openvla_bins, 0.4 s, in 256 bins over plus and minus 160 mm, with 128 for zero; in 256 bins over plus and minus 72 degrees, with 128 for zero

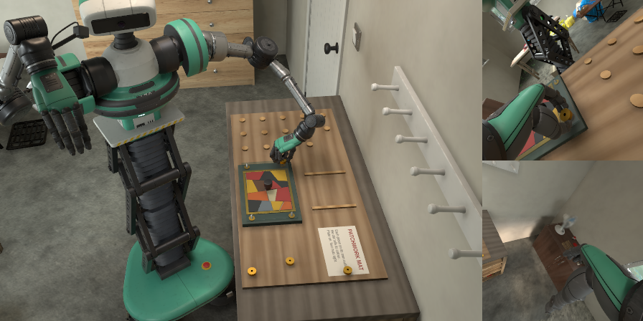R -352 -63 1041, 3 75 66, 54 54 -64, 96, tips 15 -12 123, 21 106 124, 4 106 125, -13 107 122, -28 104 102. L 161 -4 1897, -1 75 66, 100 -1 2, 23, tips 15 -26 124, 23 -64 125, 6 -64 125, -10 -40 66, -21 -39 60. Base. Camera 1319, -4 -75 -66

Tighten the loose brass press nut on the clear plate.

128 128 128 128 128 128 255 128 128 128 128 128 128 128 128 128 128 128 128 128 128 128 129 128 128 131 191 184 15 128 122 126 127 131 127 128 132 127 128 128 124 129 128 125 128 128 128
